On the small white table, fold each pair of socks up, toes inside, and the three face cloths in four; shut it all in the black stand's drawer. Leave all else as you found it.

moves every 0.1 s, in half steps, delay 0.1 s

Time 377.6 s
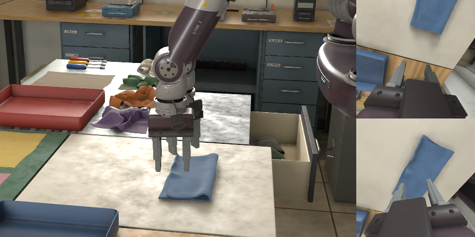C520 R505641583506600503585493553056e543529595 L500630527504600500600496498050e537516528

R507500469499468502500 L527478445499486502500
R507502469499468502500 L529478444498484501500
R507504471500468500500 L529480444498484501500
R507508471500468500500 L528482446499484504500
R507510471500468500500 L527484450499486504500
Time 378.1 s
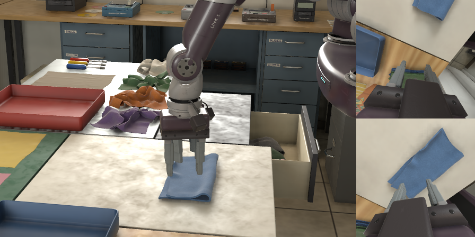C520 R507642574505600505565493575056e545531589 L506625513502600500599498512050e542509519

R507512469500466500500 L525486457498486501500
R507514469498468499500 L521488464498488499500
R505516468498468501500 L516490475500492500500
R505518470499468502503 L511492484499496502500
R505518470500468500500
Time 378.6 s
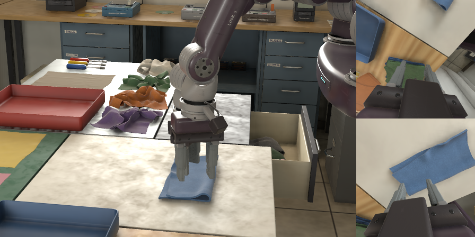C520 R508646566503600506540493591056e546536583 L511622503500600500598500522050e546505512

R507520469500468500500 L504498499498498499500
R505522468500468500500
R505522470500470500500
R505514483500480500500
hold
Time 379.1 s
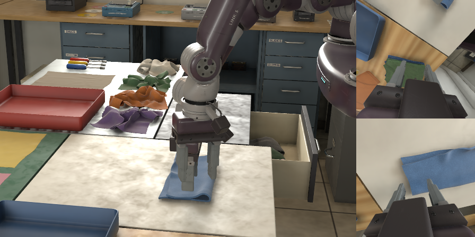C520 R509652557501600508513492599059e548543578 L512622502500600500597500523050e547505512

hold
hold
hold
hold
R499508504
R498518506
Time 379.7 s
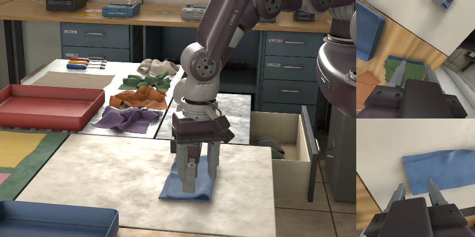C520 R509652557501600508512492599059e548544577 L512622502500600500597500523050e547505512

R500522508
R500520508
R500518506
R501516502
R502514501
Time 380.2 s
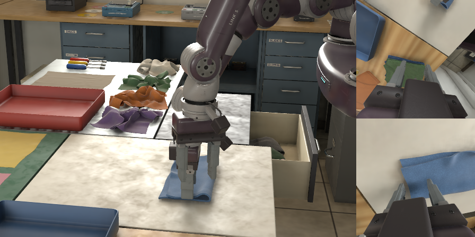C520 R508658558501600508512492599059e548549578 L512622502500600500597500523050e547505512

R502512501500498500500
R501510502
R501508502
R503506505
R503504509498500501492
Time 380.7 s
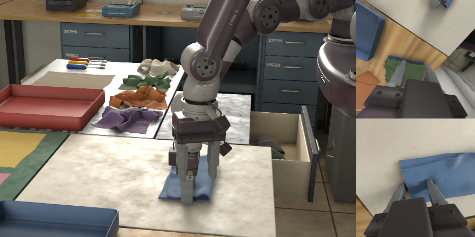C520 R508661558501600508511492599059e548553578 L512622502500600500597500523050e547505512

R505504512
R504504514500500500489
R504504514
R505504512500500500492
R504504514
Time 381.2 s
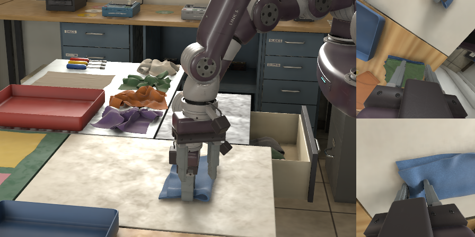C520 R508661560500600508511492599042e547551579 L512622502500600500597500523050e547505512

R504504514498500499493
R506504514
R507504512500500500492
R506504514
R505504512501500498492
